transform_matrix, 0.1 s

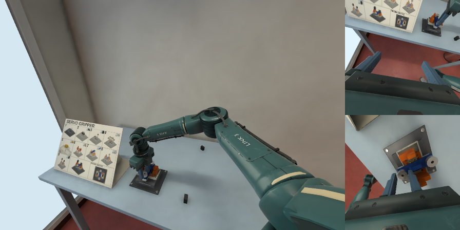R 533 -120 887, 0 -1 -100, 51 -86 0, 31. L 439 270 981, 51 -52 -69, -71 -71 0, 110. Base. Camera 111 -44 1361, 81 -44 -39, -48 -88 0
right matrix: 0.858 0.513 -0.004 0.533 0.513 -0.858 -0.005 -0.120 -0.006 0.003 -1.000 0.887; gripper: 0.031
left matrix: 0.487 -0.709 0.511 0.439 -0.484 -0.706 -0.518 0.270 0.727 0.005 -0.686 0.981; gripper: 0.110
base: 0.000 0.000 0.000

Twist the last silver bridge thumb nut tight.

right matrix: 0.539 0.842 -0.009 0.533 0.842 -0.539 -0.004 -0.120 -0.009 -0.006 -1.000 0.887
